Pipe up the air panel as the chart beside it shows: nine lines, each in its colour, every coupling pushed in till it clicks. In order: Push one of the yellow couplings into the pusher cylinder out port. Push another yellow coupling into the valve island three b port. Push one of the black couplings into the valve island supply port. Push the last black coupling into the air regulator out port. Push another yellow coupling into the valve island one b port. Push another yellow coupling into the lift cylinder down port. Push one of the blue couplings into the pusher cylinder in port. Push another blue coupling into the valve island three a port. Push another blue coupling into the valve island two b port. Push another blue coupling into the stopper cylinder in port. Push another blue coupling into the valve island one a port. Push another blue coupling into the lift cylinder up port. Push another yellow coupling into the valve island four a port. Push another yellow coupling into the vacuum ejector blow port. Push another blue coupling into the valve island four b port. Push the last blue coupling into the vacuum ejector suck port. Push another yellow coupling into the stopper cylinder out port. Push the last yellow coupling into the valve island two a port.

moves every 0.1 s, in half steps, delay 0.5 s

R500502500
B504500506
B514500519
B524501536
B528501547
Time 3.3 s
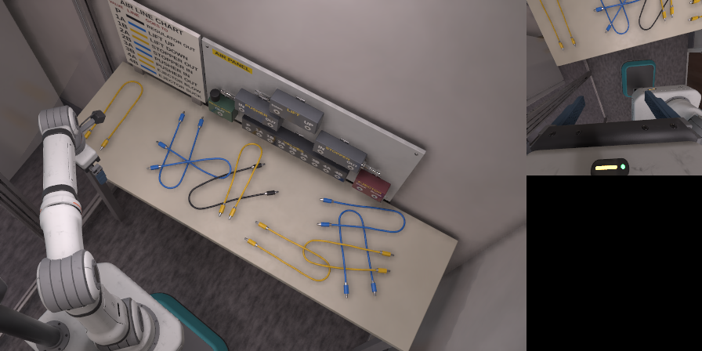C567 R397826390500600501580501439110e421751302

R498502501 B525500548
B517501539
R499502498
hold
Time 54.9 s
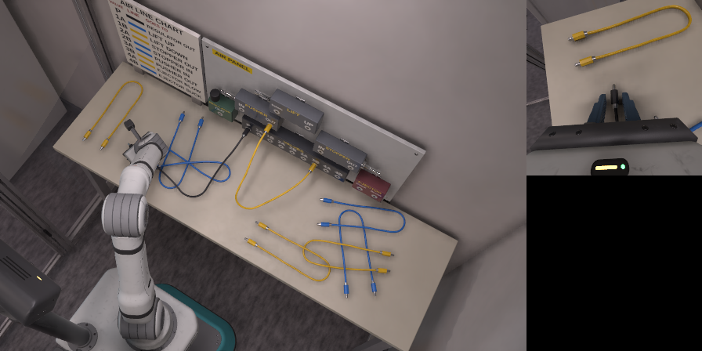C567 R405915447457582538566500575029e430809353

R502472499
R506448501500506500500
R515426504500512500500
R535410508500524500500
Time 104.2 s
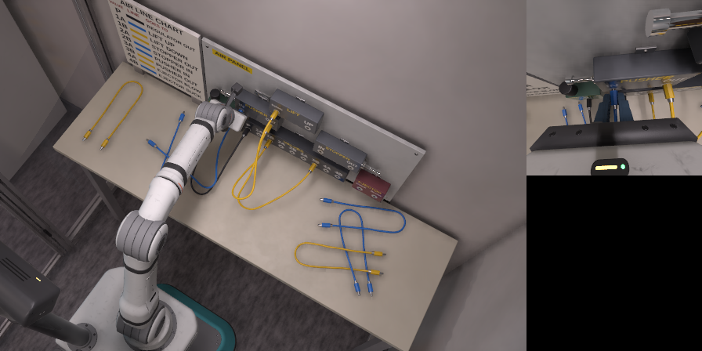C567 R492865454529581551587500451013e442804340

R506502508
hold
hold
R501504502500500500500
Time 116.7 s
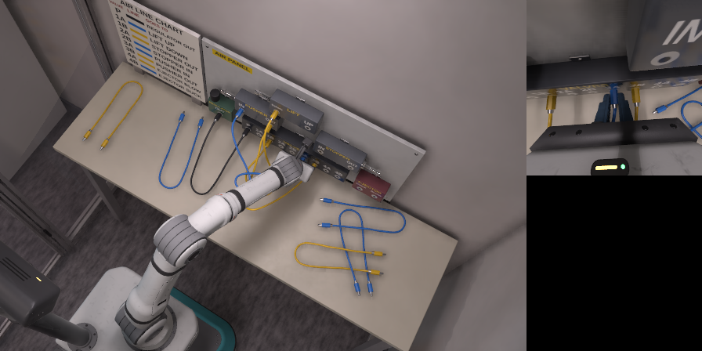C567 R542890427528582551587500451013e463809339

hold
R500502500500500500500
hold
hold
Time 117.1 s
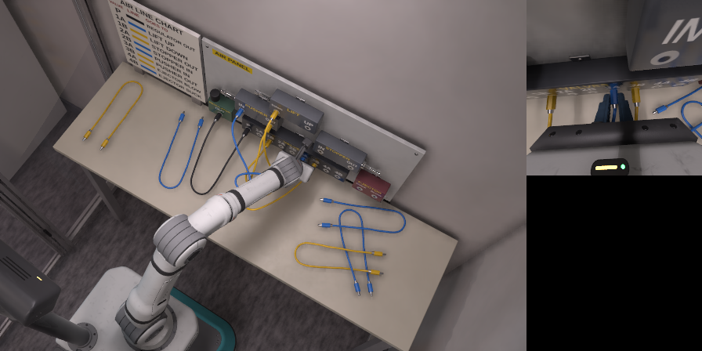C567 R542890427528581551587500451013e462809339

hold
R500502500500500500515
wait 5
R499500498
R494488487503500498500
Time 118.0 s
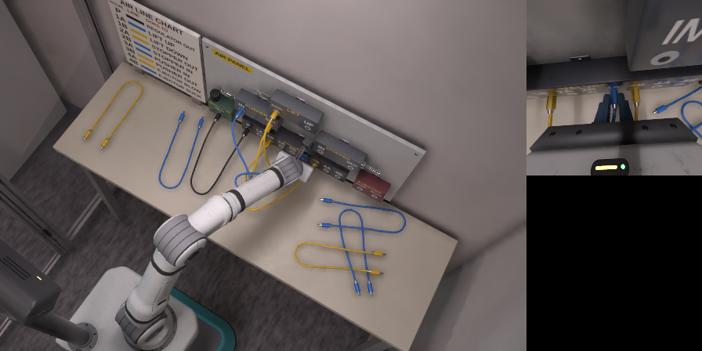C567 R542890427528581551587500451017e462809339

R489472471503498498500
R490452444502490499500
R496442420500480500500
R504436400498470501500
R509440394498464501500
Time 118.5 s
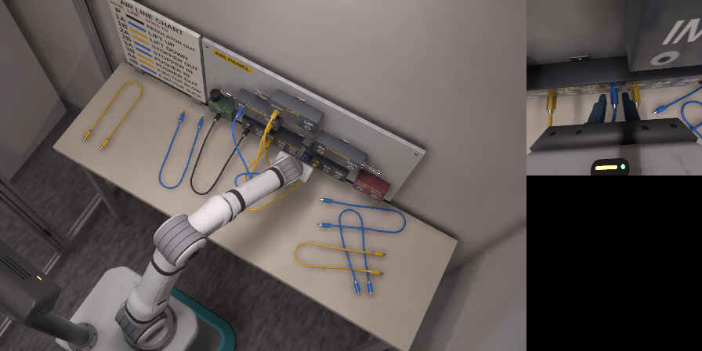C567 R542890427528581551587500451028e462809339

R516460404498454501500
R521486418498442501500
R524518444497436502500
R526542467497436502500
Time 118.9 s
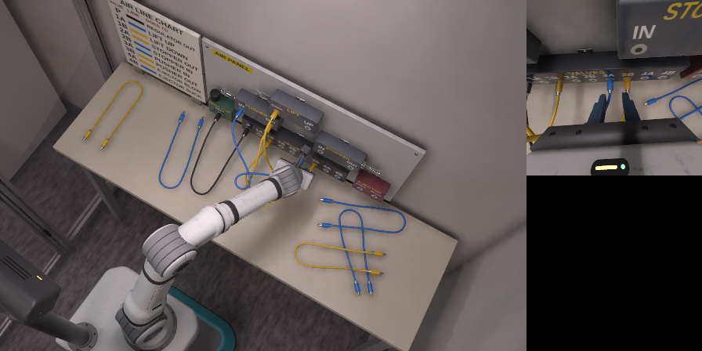C567 R540880416525580554591500458028e457804330

R525556480498436501500
R526558482497436499500
R524556481497436499500
R524554481497436499500
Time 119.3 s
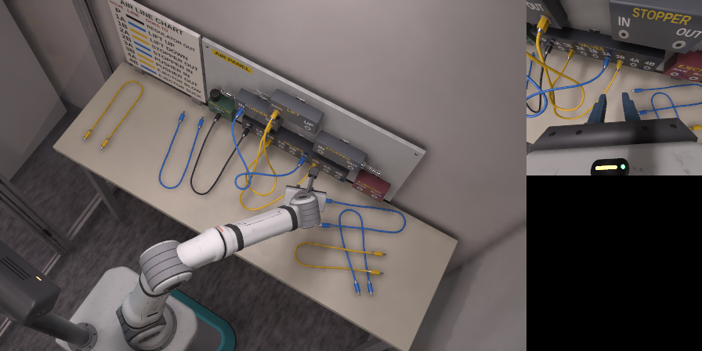C567 R542871395506581558600499491028e458803322

R524554481499436498500
R524554481499436498500
R525554483499436498500
R529550485499438498500
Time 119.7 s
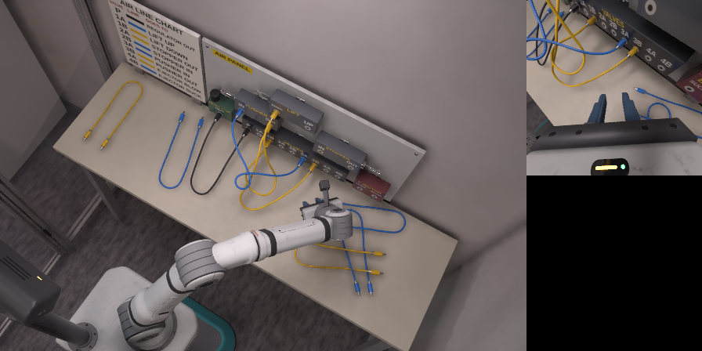C567 R548881389479582553593500538028e477812326

R538536495501442502500
R547524504502448506500
R535532505502466506500
R514544503499484503500
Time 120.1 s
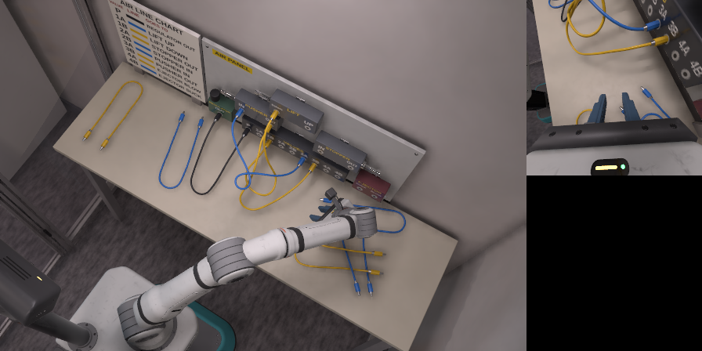C567 R554893385456584533559500580028e497829334

R500530500
hold
hold
hold
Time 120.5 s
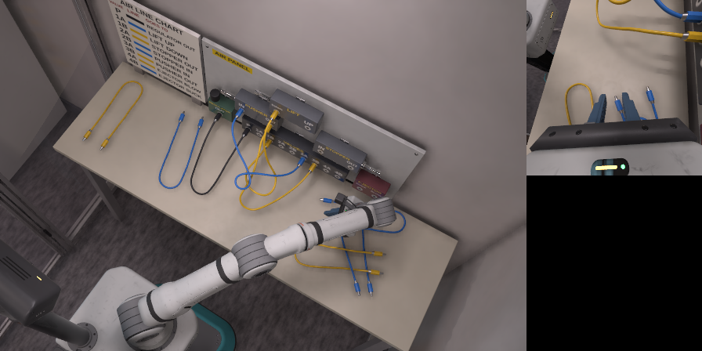C567 R561899384446583514525500597028e508845340

hold
R502520499
R502538499
R500548500501502502500
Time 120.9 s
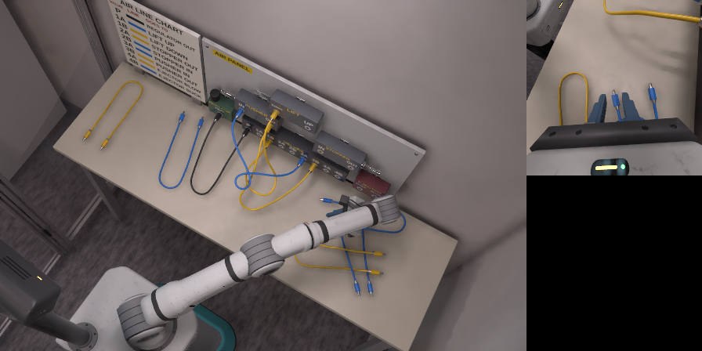C567 R563906384444582510518501598028e511852342

R500544500
R500528500
R500512500
hold
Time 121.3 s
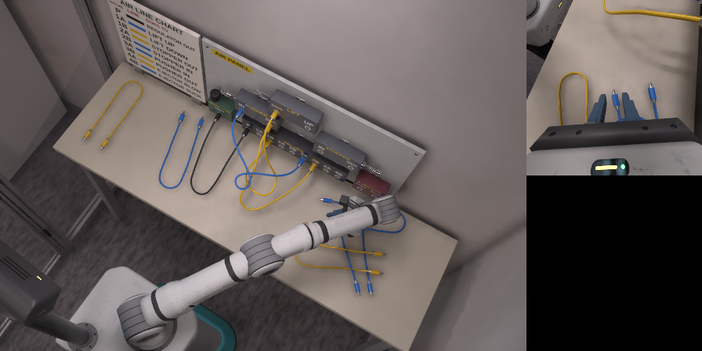C567 R563907384444582510518501598028e511852342

hold
hold
R499502498499500498472
hold
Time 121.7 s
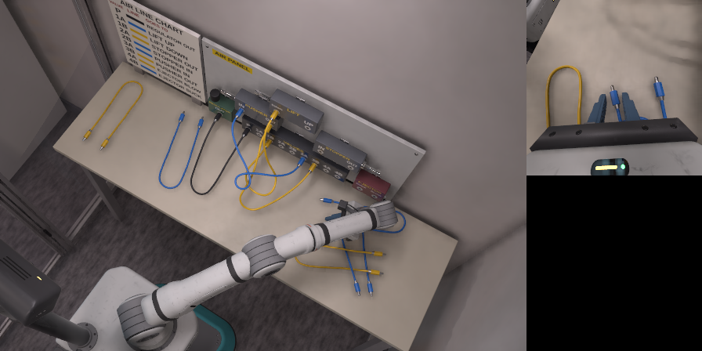C567 R564915384443582511519500598028e512854342

hold
hold
hold
R500502500
R500490500
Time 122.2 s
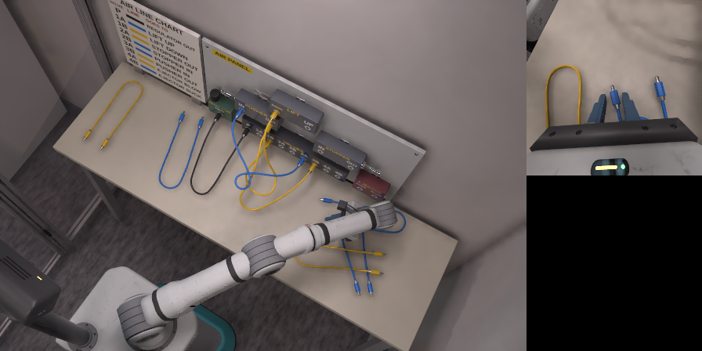C567 R564915384444582511519501598028e512854342

R500470500
R499440503501506502500
R501412504502516503500
R500392507503530508500
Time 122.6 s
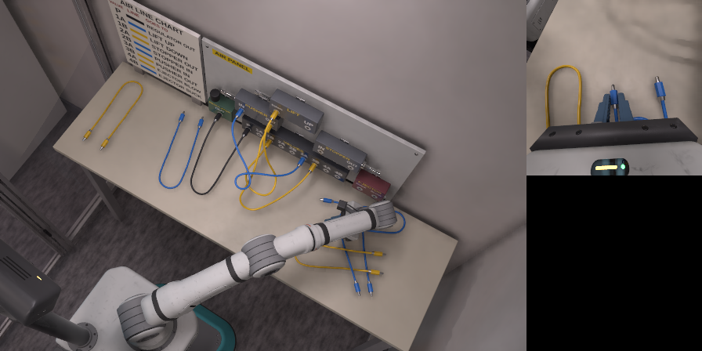C567 R563915384444582511519501598014e512854342

R498384508504548512500
R501382512506558513500
R501380512509562513500
R499382513511562512500
